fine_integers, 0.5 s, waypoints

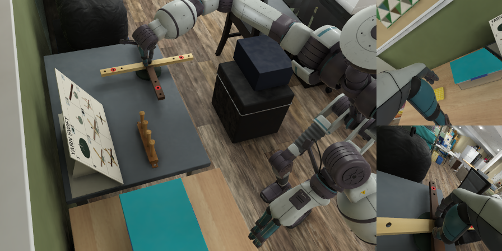R 577 -747 80, -1 0 -100, -67 -74 1, 31, tips 22 32 153, 34 81 154, 9 87 154. L 765 234 345, 0 0 -100, -100 0 0, 119, tips 22 14 152, 30 -130 154, 6 -130 154. Base. Camera 1218 364 1210, -40 -47 -78, -82 57 8
57697,-74720,8033,29225,-11282,-158,3123,2234,3240,15256,3363,8141,15392,905,8665,15424,76458,23444,34536,22178,-22182,-18,11900,2154,1363,15191,2990,-12959,15360,581,-13010,15448,0,0,0

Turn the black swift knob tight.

57761,-74685,8033,29347,-10952,-94,3414,2183,3041,15356,3363,8535,15489,905,8565,15424,76496,23457,34515,22183,-22184,-24,11900,2154,1363,15191,2990,-12959,15360,581,-13010,15448,1,-2,2
